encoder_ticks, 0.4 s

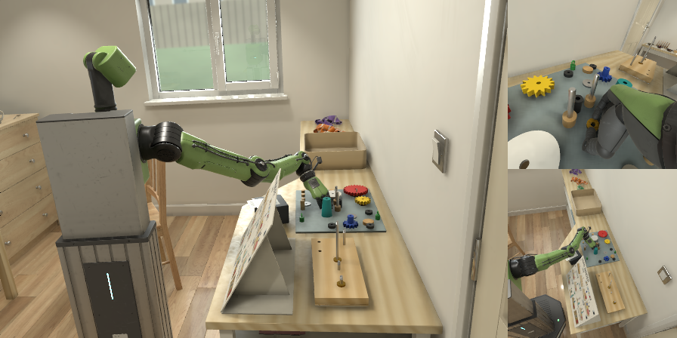R joints 33 50 39 -96 135, 347 -717 5, 9 -33 -94, -97 -25 0, 9, tips 18 29 107, 18 62 108, 6 43 73, -10 40 65. Torso joints 629. Base. Camera -1250 -471 737, 95 2 -32, 0 -100 -6
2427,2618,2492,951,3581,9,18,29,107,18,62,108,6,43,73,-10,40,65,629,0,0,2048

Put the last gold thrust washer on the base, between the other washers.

2435,2622,2495,934,3585,0,18,34,104,19,56,105,6,44,68,-10,40,60,629,0,0,2048
